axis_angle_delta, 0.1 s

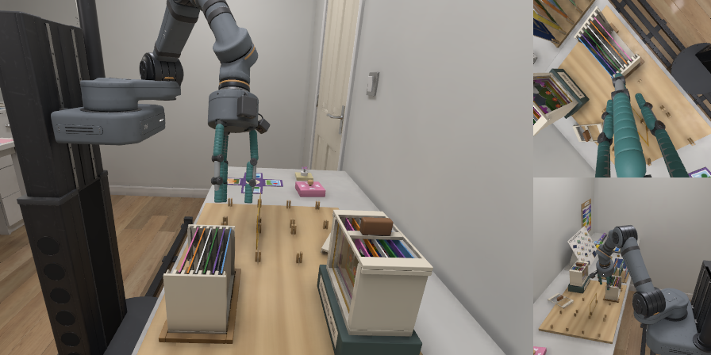R 421 -310 175, 0 -40 -92, -100 1 -1, 56. Base. Camera 472 -834 398, 3 94 -33, 100 -2 4

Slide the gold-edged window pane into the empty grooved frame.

position: 2.4 4.5 -0.4; rotation: -0.88 0.47 0.00 0.5
base: 0.0 0.0 0.0
